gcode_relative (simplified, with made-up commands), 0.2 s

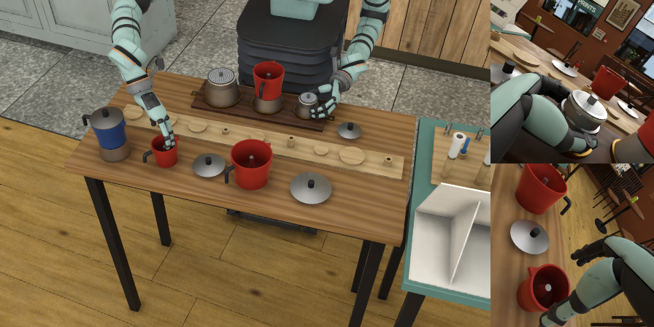R 647 -184 894, -1 0 -100, 64 77 0, 80, tips 13 -7 104, 18 86 105, 3 85 105. L 375 131 837, 54 -81 -20, -83 -56 -1, 52, tips 13 -8 105, 18 -71 105, 3 -74 105. Base. Camera 1501 292 1788, -66 -20 -73, -28 96 -1

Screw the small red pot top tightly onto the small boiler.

T1 G91 G1 X0.1 Y-0.8 Z-17.2 A0.1 B-0.5 C0.0 S79.9
T2 G91 G1 X0.0 Y0.0 Z0.0 A0.0 B0.0 C0.0 S37.6
